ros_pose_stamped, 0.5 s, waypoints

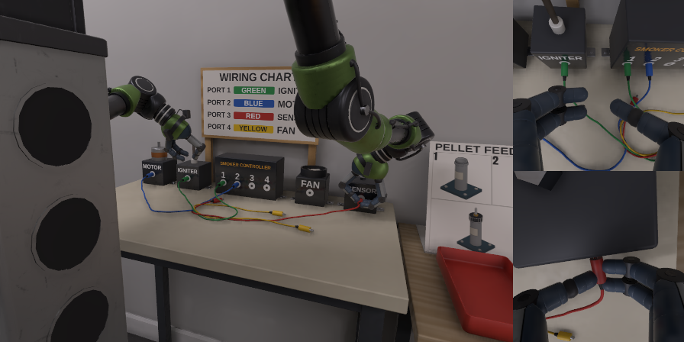R 569 -340 32, 8 16 -98, -11 -98 -17, 4, tips 0 -10 126, 12 12 130, -12 11 130. L 521 159 127, 52 -8 -85, -9 -100 3, 24, tips 0 21 130, 12 -20 131, -12 -20 131. Base. Camera -303 -366 312, 91 34 -22, 35 -93 2
right_pose: {position: {x: 0.5688, y: -0.3404, z: 0.0322}, orientation: {x: -0.994, y: 0.059, z: -0.037, w: 0.082}}
right_gripper: {position: 0.0043}
right_thumb: {thumb_x: 0.0000, thumb_y: -0.0099, thumb_z: 0.1258}
right_index: {index_x: 0.0115, index_y: 0.0121, index_z: 0.1303}
right_middle: {middle_x: -0.0115, middle_y: 0.0109, middle_z: 0.1296}
left_pose: {position: {x: 0.5206, y: 0.1592, z: 0.1270}, orientation: {x: 0.961, y: -0.039, z: 0.271, w: 0.028}}
left_gripper: {position: 0.0243}
left_thumb: {thumb_x: 0.0000, thumb_y: 0.0215, thumb_z: 0.1297}
left_index: {index_x: 0.0115, index_y: -0.0199, index_z: 0.1307}
left_middle: {middle_x: -0.0115, middle_y: -0.0199, middle_z: 0.1308}
base: {forward: 0.0000, left: 0.0000, turn_left: 0.000}

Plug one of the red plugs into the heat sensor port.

right_pose: {position: {x: 0.5915, y: -0.3398, z: 0.0350}, orientation: {x: -0.994, y: 0.059, z: -0.037, w: 0.082}}
right_gripper: {position: 0.0000}
right_thumb: {thumb_x: 0.0000, thumb_y: 0.0056, thumb_z: 0.1146}
right_index: {index_x: 0.0115, index_y: -0.0031, index_z: 0.1216}
right_middle: {middle_x: -0.0115, middle_y: -0.0025, middle_z: 0.1214}
left_pose: {position: {x: 0.5206, y: 0.1594, z: 0.1273}, orientation: {x: 0.961, y: -0.038, z: 0.272, w: 0.030}}
left_gripper: {position: 0.0235}
left_thumb: {thumb_x: 0.0000, thumb_y: 0.0220, thumb_z: 0.1297}
left_index: {index_x: 0.0115, index_y: -0.0197, index_z: 0.1306}
left_middle: {middle_x: -0.0115, middle_y: -0.0210, middle_z: 0.1303}
